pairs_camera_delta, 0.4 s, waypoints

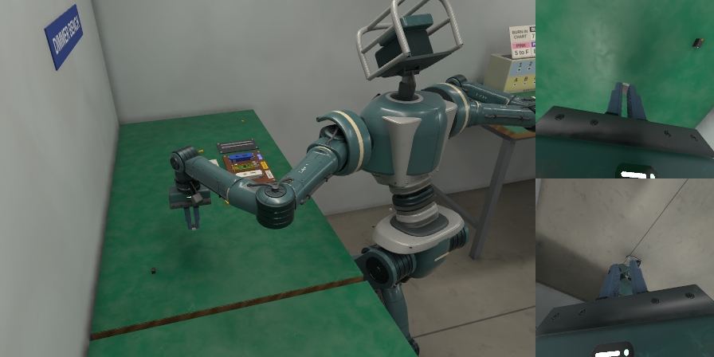R 707 -172 1609, 3 86 51, 89 21 -41, 19. L -214 130 1160, 1 87 50, -98 11 -18, 10. Base. Camera 1560, -2 -86 -50

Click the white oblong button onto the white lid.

R: position x=+0 y=+0 z=+0 | L: position x=+47 y=-55 z=+95 rotation rx=+0.8 ry=+22.3 rz=+12.8 grip=-3 | base forward=+0 left=+0 turn_left=+0.0
